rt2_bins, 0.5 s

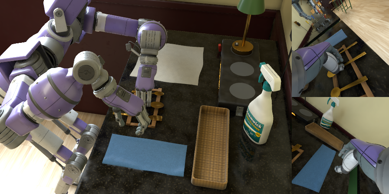R 498 -376 182, 0 0 -100, 100 2 0, 38, tips 15 21 124, 21 73 125, 4 73 125, -12 74 122. L 462 -110 35, 0 0 -100, -10 99 0, 10, tips 16 -38 121, 21 -61 124, 4 -66 124, -12 -68 122. Base. Camera 710 -1048 909, -18 73 -66, 97 24 0

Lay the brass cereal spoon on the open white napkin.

0 128 128 128 128 128 128 156 128 128 128 128 128 128 128 128 128 128 128 128 129 128 118 128 128 128 186 128 129 129 128 126 128 128 129 129 128 128 128 128 128 128
